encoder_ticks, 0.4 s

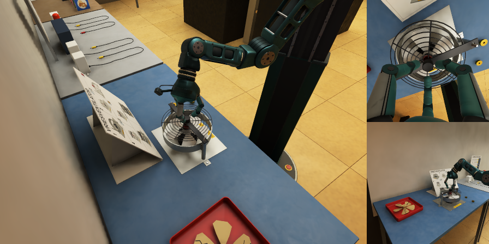R joints 43 24 87 30 -84 134, 467 -283 151, 0 0 -100, -99 -13 0, 38, tips 0 -28 152, 24 14 152, -24 14 152. Torso joints 841. Base. Camera 958 26 717, -58 -38 -72, -52 86 -4
2533,2326,3037,2385,1096,3572,38,0,-28,152,24,14,152,-24,14,152,841,0,0,2048

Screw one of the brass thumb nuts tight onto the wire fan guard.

2594,2260,3206,2383,1078,3569,39,0,-28,152,24,14,152,-24,14,152,841,0,0,2048
